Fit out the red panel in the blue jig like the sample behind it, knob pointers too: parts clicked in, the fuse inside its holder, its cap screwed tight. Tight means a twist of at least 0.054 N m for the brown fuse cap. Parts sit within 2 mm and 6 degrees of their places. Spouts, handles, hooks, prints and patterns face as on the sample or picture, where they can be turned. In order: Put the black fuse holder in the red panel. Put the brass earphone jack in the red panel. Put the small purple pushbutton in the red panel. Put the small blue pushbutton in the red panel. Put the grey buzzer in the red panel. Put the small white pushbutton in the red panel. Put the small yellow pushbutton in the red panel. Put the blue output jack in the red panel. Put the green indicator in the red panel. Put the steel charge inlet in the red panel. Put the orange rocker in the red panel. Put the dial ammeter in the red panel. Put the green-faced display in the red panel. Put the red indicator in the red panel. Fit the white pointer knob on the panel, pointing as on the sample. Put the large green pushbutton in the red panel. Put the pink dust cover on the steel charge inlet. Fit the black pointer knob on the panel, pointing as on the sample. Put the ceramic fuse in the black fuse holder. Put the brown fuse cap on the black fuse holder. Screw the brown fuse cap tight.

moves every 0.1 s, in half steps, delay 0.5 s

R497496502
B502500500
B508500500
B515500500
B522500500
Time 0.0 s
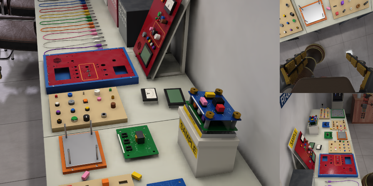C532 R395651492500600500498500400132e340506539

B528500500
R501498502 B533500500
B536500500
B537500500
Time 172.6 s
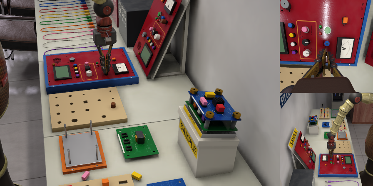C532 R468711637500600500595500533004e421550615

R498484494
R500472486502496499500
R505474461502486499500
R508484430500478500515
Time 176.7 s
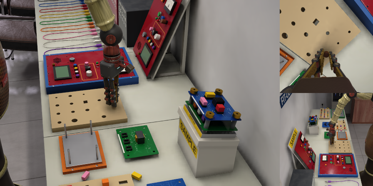C532 R479713578501600500551500586017e430551577

R478496607502464499500
R478496604503466501500
R480500596503468501500
R483502582501472502500
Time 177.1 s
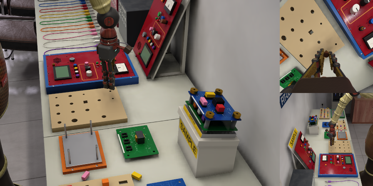C532 R475704600501600499529500596016e424543593

R488506557501482502500
R492506534503490501500
R495504513
R498498501502498499500
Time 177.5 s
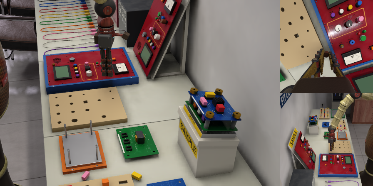C532 R471704624501600500503500600016e420544607

hold
R498496497
hold
hold
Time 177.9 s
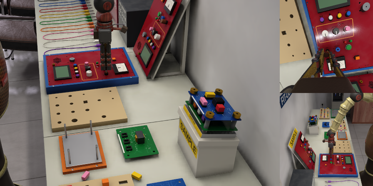C532 R468706635500600500491500600016e419546612

R499500498
R499504498500502500500
R499506498
R499508498
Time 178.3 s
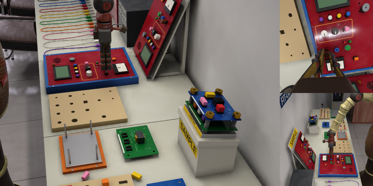C532 R468706635500600500490500600016e419546613

R499512498
R496514498
R496508498
hold
hold
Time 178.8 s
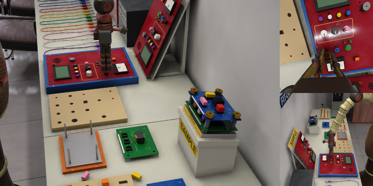C532 R469708635500600500491500600016e420548613

hold
R498500497502528499500
R498500497502560499500
R498500497500584500500
